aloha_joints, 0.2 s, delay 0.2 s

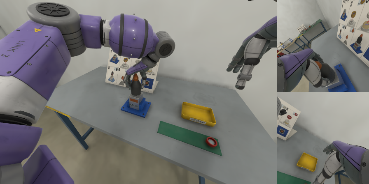R joints 145 32 -78 103 -101 96 -111, 533 -62 1111, 0 0 -100, 100 0 0, 96, tips 15 -12 123, 21 106 124, 4 106 125, -13 107 122. L joints 152 36 -119 92 97 -113 153, 520 267 974, 0 0 -100, 29 -96 0, 46, tips 15 -16 124, 21 -77 125, 4 -76 125, -12 -70 122. Torso joints 331. Base. Camera 187 46 1226, 68 43 -59, 53 -85 0
[2.649, 0.633, -2.072, 1.610, 1.685, -1.964, 2.670, 0.48, 0.015, -0.016, 0.124, 0.021, -0.077, 0.125, 0.004, -0.076, 0.125, -0.012, -0.070, 0.122, 2.535, 0.559, -1.368, 1.791, -1.770, 1.680, -1.942, 1.00, 0.015, -0.012, 0.123, 0.021, 0.106, 0.124, 0.004, 0.106, 0.125, -0.013, 0.107, 0.122, 0.331, 0.000, 0.000, 0.000]

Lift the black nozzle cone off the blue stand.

[2.666, 0.539, -2.172, 1.381, 1.945, -2.004, 2.939, 0.32, 0.018, -0.040, 0.119, 0.020, -0.062, 0.122, 0.004, -0.068, 0.123, -0.012, -0.070, 0.122, 2.536, 0.559, -1.367, 1.791, -1.770, 1.680, -1.942, 1.00, 0.015, -0.012, 0.123, 0.021, 0.106, 0.124, 0.004, 0.106, 0.125, -0.013, 0.107, 0.122, 0.331, 0.000, 0.000, 0.000]
